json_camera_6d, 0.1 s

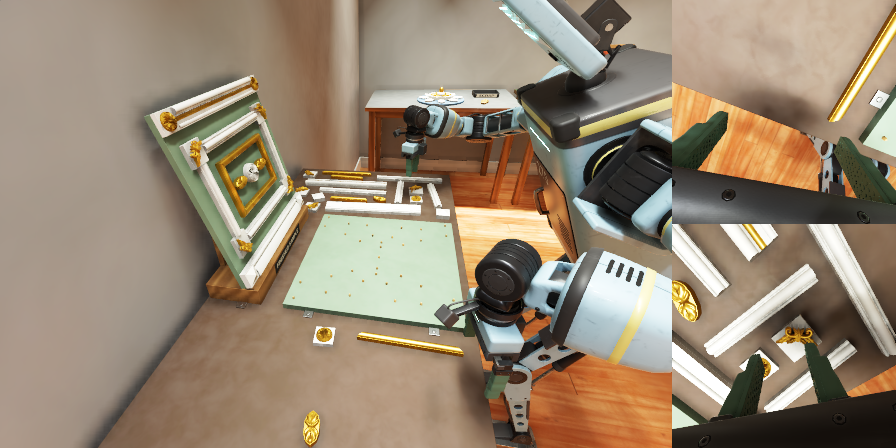R 295 -205 1261, 5 84 54, 60 -46 66, 42. L 256 240 577, 5 84 54, 4 -54 84, 110. Base. Camera 623, -5 -84 -54
{"right": {"position": [0.295, -0.205, 1.261], "rotation": [-0.801, -0.291, 0.523, 0.596, -0.463, 0.655], "gripper": 0.042}, "left": {"position": [0.256, 0.240, 0.577], "rotation": [-0.998, 0.019, 0.063, 0.043, -0.542, 0.839], "gripper": 0.110}, "base": [0.000, 0.000, 0.000]}

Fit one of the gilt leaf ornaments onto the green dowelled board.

{"right": {"position": [0.239, -0.187, 1.249], "rotation": [-0.801, -0.288, 0.525, 0.597, -0.457, 0.660], "gripper": 0.042}, "left": {"position": [0.257, 0.240, 0.577], "rotation": [-0.998, 0.019, 0.062, 0.042, -0.543, 0.838], "gripper": 0.110}, "base": [0.000, 0.000, 0.000]}
